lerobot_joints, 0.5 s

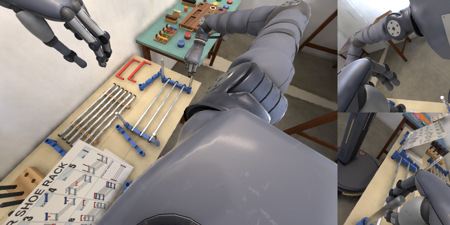R joints 24 91 -49 80 134 -89 -121, 310 -518 184, -7 9 -99, -18 98 11, 9, tips 15 35 124, 23 59 125, 7 58 125, -10 43 56, -22 42 51. L joints 94 3 -60 82 131 -92 -45, 345 -105 512, -16 -8 -98, 74 65 -17, 32, tips 15 -23 124, 23 -70 125, 6 -70 126, -10 -40 66, -21 -39 59. Torso joints 693. Base. Head -50 63. Camera 91 -49 684, 29 -35 -89, -76 -64 0
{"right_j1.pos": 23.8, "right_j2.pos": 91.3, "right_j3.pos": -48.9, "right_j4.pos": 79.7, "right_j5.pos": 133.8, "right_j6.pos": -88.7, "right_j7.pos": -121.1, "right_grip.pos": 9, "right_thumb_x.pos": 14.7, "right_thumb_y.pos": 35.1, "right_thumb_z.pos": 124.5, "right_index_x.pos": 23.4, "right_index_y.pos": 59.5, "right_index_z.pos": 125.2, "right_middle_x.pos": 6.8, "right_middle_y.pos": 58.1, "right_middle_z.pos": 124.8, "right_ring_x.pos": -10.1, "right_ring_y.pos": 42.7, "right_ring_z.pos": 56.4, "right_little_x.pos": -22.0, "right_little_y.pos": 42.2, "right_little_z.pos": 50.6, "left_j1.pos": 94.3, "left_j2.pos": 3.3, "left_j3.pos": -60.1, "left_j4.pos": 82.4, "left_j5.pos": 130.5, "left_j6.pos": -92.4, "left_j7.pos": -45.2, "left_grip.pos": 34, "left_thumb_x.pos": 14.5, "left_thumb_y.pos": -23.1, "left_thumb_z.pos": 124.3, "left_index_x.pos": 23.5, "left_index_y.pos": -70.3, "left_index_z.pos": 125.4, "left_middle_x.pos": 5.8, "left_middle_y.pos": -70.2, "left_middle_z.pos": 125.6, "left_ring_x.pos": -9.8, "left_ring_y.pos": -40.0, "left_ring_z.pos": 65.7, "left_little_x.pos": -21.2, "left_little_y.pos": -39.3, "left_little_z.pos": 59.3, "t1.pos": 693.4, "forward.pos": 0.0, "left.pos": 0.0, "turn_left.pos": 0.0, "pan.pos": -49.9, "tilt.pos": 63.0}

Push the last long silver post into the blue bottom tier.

{"right_j1.pos": 23.5, "right_j2.pos": 90.5, "right_j3.pos": -49.1, "right_j4.pos": 79.3, "right_j5.pos": 133.1, "right_j6.pos": -88.2, "right_j7.pos": -121.3, "right_grip.pos": 0, "right_thumb_x.pos": 15.6, "right_thumb_y.pos": 43.5, "right_thumb_z.pos": 122.0, "right_index_x.pos": 22.3, "right_index_y.pos": 54.1, "right_index_z.pos": 123.1, "right_middle_x.pos": 5.8, "right_middle_y.pos": 54.2, "right_middle_z.pos": 123.8, "right_ring_x.pos": -10.1, "right_ring_y.pos": 43.6, "right_ring_z.pos": 55.4, "right_little_x.pos": -21.7, "right_little_y.pos": 42.2, "right_little_z.pos": 50.6, "left_j1.pos": 94.3, "left_j2.pos": 3.3, "left_j3.pos": -60.1, "left_j4.pos": 82.4, "left_j5.pos": 130.5, "left_j6.pos": -92.4, "left_j7.pos": -45.2, "left_grip.pos": 34, "left_thumb_x.pos": 14.6, "left_thumb_y.pos": -22.6, "left_thumb_z.pos": 124.2, "left_index_x.pos": 23.4, "left_index_y.pos": -70.3, "left_index_z.pos": 125.5, "left_middle_x.pos": 5.8, "left_middle_y.pos": -70.3, "left_middle_z.pos": 125.6, "left_ring_x.pos": -9.9, "left_ring_y.pos": -40.1, "left_ring_z.pos": 65.7, "left_little_x.pos": -20.9, "left_little_y.pos": -39.3, "left_little_z.pos": 59.4, "t1.pos": 693.4, "forward.pos": 0.0, "left.pos": 0.0, "turn_left.pos": 0.0, "pan.pos": -49.9, "tilt.pos": 63.0}
